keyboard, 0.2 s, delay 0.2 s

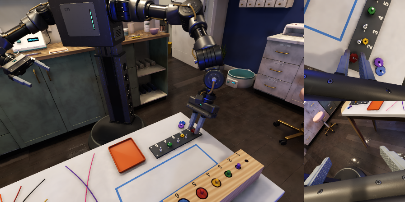R -546 274 707, 84 53 -13, -30 25 -92, 110. L 141 451 495, -34 90 -28, -64 0 77, 21. Camera 487, -3 53 85, 100 6 0

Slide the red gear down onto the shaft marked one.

L> f4 w1 x21
